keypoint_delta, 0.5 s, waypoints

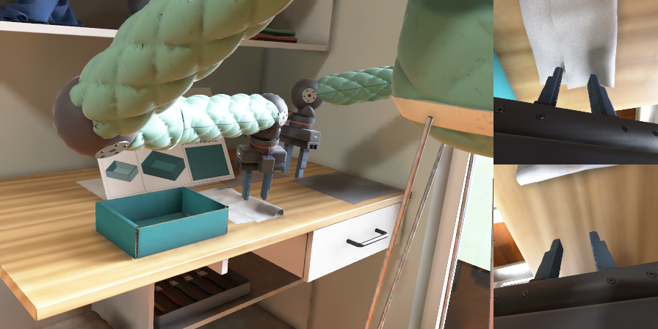R 148 336 1260, -10 99 -8, -66 -1 76, 41. L 47 363 1124, -7 99 14, 94 2 35, 38. Base. Camera 1221, 2 25 97, 100 -7 0

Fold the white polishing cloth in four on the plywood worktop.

R500500500 L522508485473496516498498489 B500500500
